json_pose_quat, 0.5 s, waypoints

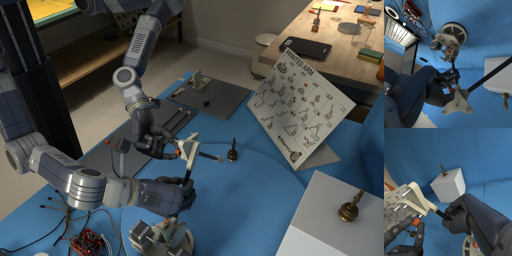R 659 -170 237, 6 85 -52, 100 -8 -2, 1, tips 16 37 124, 22 53 125, 5 54 125, -12 58 121, -27 51 109. L 609 -137 297, 99 -13 3, 7 67 74, 3, tips 15 -33 125, 16 -57 125, 7 -44 67, -10 -42 59, -22 -41 54. Base. Camera 901 -576 816, -37 67 -65, 88 48 -1
{"right": {"position": [0.659, -0.170, 0.237], "rotation": [0.338, -0.647, -0.586, -0.352], "gripper": 0.001, "thumb": [0.016, 0.037, 0.124], "index": [0.022, 0.053, 0.125], "middle": [0.005, 0.054, 0.125], "ring": [-0.012, 0.058, 0.121], "little": [-0.027, 0.051, 0.109]}, "left": {"position": [0.609, -0.137, 0.297], "rotation": [0.675, 0.323, 0.617, 0.245], "gripper": 0.003, "thumb": [0.015, -0.033, 0.125], "index": [0.016, -0.057, 0.125], "middle": [0.007, -0.044, 0.067], "ring": [-0.010, -0.042, 0.059], "little": [-0.022, -0.041, 0.054]}, "base": [0.000, 0.000, 0.000]}

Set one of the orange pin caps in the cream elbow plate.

{"right": {"position": [0.660, -0.169, 0.237], "rotation": [0.340, -0.647, -0.584, -0.352], "gripper": 0.000, "thumb": [0.016, 0.052, 0.119], "index": [0.021, 0.044, 0.121], "middle": [0.005, 0.049, 0.122], "ring": [-0.013, 0.057, 0.121], "little": [-0.026, 0.050, 0.108]}, "left": {"position": [0.619, -0.139, 0.297], "rotation": [0.673, 0.323, 0.619, 0.244], "gripper": 0.000, "thumb": [0.016, -0.039, 0.124], "index": [0.016, -0.052, 0.124], "ring": [-0.010, -0.042, 0.058], "little": [-0.021, -0.041, 0.053]}, "base": [0.000, 0.000, -0.001]}
